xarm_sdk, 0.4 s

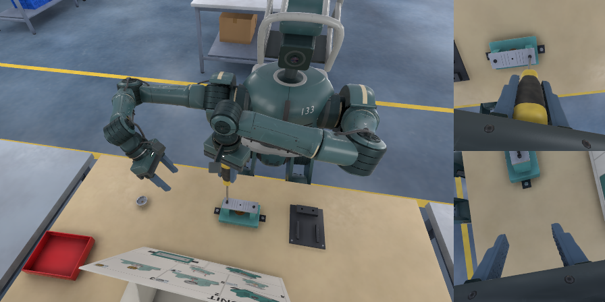R 325 -321 148, 0 51 -86, 100 1 0, 60. L 329 -142 213, -1 0 -100, -35 -94 0, 29. Base. Camera 758 -59 790, -66 -13 -74, -18 98 -1
right.set_servo_cartesian([324.8, -321.3, 148.1, 179.7, -30.5, 90.4])
right.set_gripper_position(464)
left.set_servo_cartesian([328.7, -141.7, 212.6, 180.0, 0.3, -20.8])
left.set_gripper_position(222)
base.move(0.0, 0.0, 0.0)

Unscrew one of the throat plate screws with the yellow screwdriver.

right.set_servo_cartesian([324.9, -321.6, 148.3, 179.7, -30.5, 90.4])
left.set_servo_cartesian([329.0, -141.6, 212.5, 180.0, 0.3, -44.0])
left.set_gripper_position(0)
